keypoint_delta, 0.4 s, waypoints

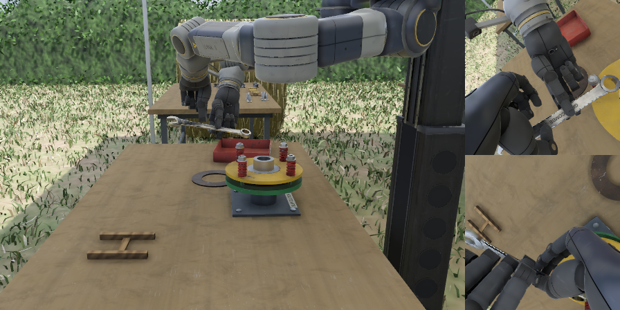R -41 218 988, -2 27 -96, -25 93 26, 2, tips 14 37 125, 21 53 125, 4 55 125, -9 38 59, -21 38 55. L -74 197 983, 0 100 7, 4 7 -100, 17, tips 17 -24 107, 17 -70 108, 6 -43 74, -10 -41 65, -21 -39 59. Base. Camera 424, 0 28 96, 100 1 0

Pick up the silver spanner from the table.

R500500500499504502502495499t500507498i499491496m500500500r500500500l500500500 L513470438510500494482500498t500500500i500500500m500500500r500501501l500500501 B500500500
